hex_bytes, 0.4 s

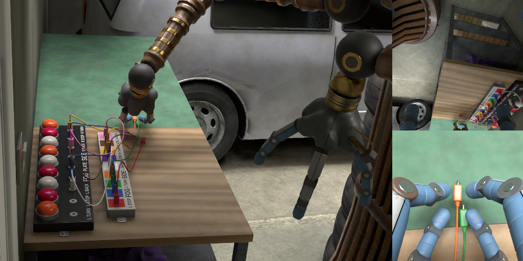R -132 836 1941, -9 72 69, 77 49 -40, 37, tips 0 -27 179, 29 0 179, 0 30 179, -29 0 179. L 286 562 1050, -9 98 19, -35 15 -93, 195, tips 0 110 179, 110 0 179, 0 -110 179, -110 0 179. Base. Camera 885, 4 42 91, 100 -10 0

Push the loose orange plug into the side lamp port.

80A7FB97E800817812E398008638027A98008038037BC8078598008027FC7FA800800800800000800800800800800800800800800800800800800800800
